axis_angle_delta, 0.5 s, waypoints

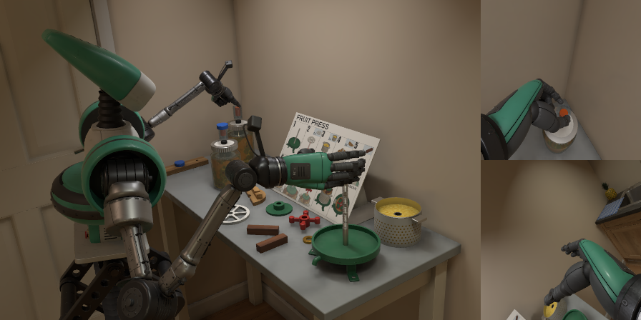R 468 -426 411, 80 58 -15, 59 -81 7, 96, tips 15 -12 123, 21 106 124, 4 106 125, -13 107 122, -28 104 102. L 555 642 257, 65 7 -75, 10 -99 0, 15, tips 16 -26 125, 15 -69 125, 7 -43 71, -10 -41 64, -22 -40 57. Base. Camera 1 -1362 820, 25 90 -36, 95 -30 -8

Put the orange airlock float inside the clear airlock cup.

right position: 0.0 0.0 0.0
left position: -0.6 -0.1 1.3; rotation: 0.00 -0.01 -1.00 0.5; gripper: 1.9; thumb: -0.1 0.2 0.0; index: 0.0 -0.2 0.0; middle: -0.1 -0.1 0.3; ring: 0.0 0.0 0.2; little: 0.1 0.1 0.3
base: 0.0 0.0 0.0
